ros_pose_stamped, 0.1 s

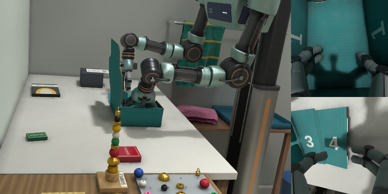R 420 -233 835, 0 23 -97, -1 -97 -23, 46, tips 0 -32 130, 12 31 131, -12 31 130. L 427 66 822, 0 -52 -86, -99 11 -7, 76, tips 0 47 145, 12 -46 146, -12 -46 147. Base. Camera 758 1385 1270, -25 -93 -27, -97 23 11
right_pose: {position: {x: 0.4195, y: -0.2334, z: 0.8355}, orientation: {x: -0.993, y: 0.006, z: -0.002, w: 0.116}}
right_gripper: {position: 0.0460}
right_thumb: {thumb_x: 0.0000, thumb_y: -0.0324, thumb_z: 0.1296}
right_index: {index_x: 0.0115, index_y: 0.0307, index_z: 0.1306}
right_middle: {middle_x: -0.0115, middle_y: 0.0307, middle_z: 0.1305}
left_pose: {position: {x: 0.4273, y: 0.0663, z: 0.8223}, orientation: {x: 0.636, y: -0.723, z: 0.202, w: 0.178}}
left_gripper: {position: 0.0761}
left_thumb: {thumb_x: 0.0000, thumb_y: 0.0472, thumb_z: 0.1454}
left_index: {index_x: 0.0115, index_y: -0.0461, index_z: 0.1463}
left_middle: {middle_x: -0.0115, middle_y: -0.0461, middle_z: 0.1466}
base: {forward: 0.0000, left: 0.0000, turn_left: 0.000}

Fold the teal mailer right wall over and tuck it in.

right_pose: {position: {x: 0.4203, y: -0.2335, z: 0.8276}, orientation: {x: -0.992, y: 0.006, z: -0.002, w: 0.124}}
right_thumb: {thumb_x: 0.0000, thumb_y: -0.0325, thumb_z: 0.1297}
right_index: {index_x: 0.0115, index_y: 0.0300, index_z: 0.1306}
right_middle: {middle_x: -0.0115, middle_y: 0.0308, middle_z: 0.1304}
left_pose: {position: {x: 0.4273, y: 0.0662, z: 0.8168}, orientation: {x: 0.637, y: -0.723, z: 0.204, w: 0.174}}
left_gripper: {position: 0.0612}
left_thumb: {thumb_x: 0.0000, thumb_y: 0.0414, thumb_z: 0.1455}
left_index: {index_x: 0.0115, index_y: -0.0460, index_z: 0.1464}
left_middle: {middle_x: -0.0115, middle_y: -0.0434, middle_z: 0.1465}
base: {forward: 0.0000, left: -0.0001, turn_left: 0.000}
